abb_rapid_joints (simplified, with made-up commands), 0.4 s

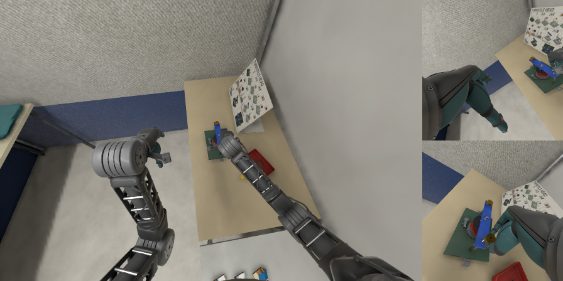R joints 15 13 -32 102 -8 -82 47, 540 -126 153, 0 0 -100, 97 -24 0, 12, tips 15 27 124, 15 61 125, 6 45 63, -10 43 56. L joints 16 -10 -15 134 -16 -115 3, 451 140 380, 0 0 -100, -100 0 0, 96, tips 15 12 123, 21 -106 124, 4 -106 125, -13 -107 122. Torso joints 552. Base. Head -9 63. Camera 223 -9 846, 45 -7 -89, -15 -99 0
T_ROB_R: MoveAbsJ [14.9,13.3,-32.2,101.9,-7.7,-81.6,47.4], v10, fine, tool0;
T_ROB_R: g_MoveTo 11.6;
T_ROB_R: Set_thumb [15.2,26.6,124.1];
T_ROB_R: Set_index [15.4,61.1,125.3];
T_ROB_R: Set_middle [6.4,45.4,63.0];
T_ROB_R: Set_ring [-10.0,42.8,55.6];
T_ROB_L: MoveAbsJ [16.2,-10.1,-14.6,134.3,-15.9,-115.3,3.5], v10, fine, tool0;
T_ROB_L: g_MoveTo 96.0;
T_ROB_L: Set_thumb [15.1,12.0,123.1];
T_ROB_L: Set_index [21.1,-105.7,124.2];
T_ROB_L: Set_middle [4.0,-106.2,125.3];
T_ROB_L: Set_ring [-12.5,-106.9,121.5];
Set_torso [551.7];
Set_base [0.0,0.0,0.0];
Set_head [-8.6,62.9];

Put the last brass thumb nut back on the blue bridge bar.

T_ROB_R: MoveAbsJ [15.3,12.5,-32.7,99.9,-8.3,-80.3,47.9], v30, fine, tool0;
T_ROB_R: g_MoveTo 0.0;
T_ROB_R: Set_thumb [17.5,44.6,119.1];
T_ROB_R: Set_index [17.7,44.3,119.4];
T_ROB_R: Set_middle [6.4,45.5,63.0];
T_ROB_R: Set_ring [-9.9,42.4,55.8];
Set_base [-0.2,0.0,0.0];
Set_head [-8.6,62.8];
